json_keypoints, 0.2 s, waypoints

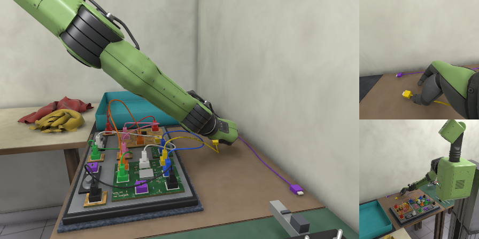R 332 -678 50, 71 19 -68, 22 -98 -4, 16, tips 15 25 125, 15 68 125, 7 44 74, -10 40 66. Base. Camera -405 -666 359, 94 15 -32, 15 -99 -1
{"arm": {"points": [246.3, -700.1, 131.7, 327.9, -660.4, 51.2, 335.7, -695.3, 49.8], "thumb": [15.4, 25.0, 124.6], "index": [14.8, 67.9, 125.2], "middle": [6.7, 43.7, 74.4], "ring": [-9.8, 40.3, 65.6]}, "base": [0.0, 0.0, 0.000]}

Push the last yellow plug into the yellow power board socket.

{"arm": {"points": [257.3, -695.0, 122.4, 340.2, -658.4, 41.8, 346.9, -692.9, 40.7], "thumb": [15.2, 25.0, 124.7], "index": [14.6, 67.5, 125.2], "middle": [6.6, 43.9, 74.6], "ring": [-9.8, 40.7, 65.4]}}
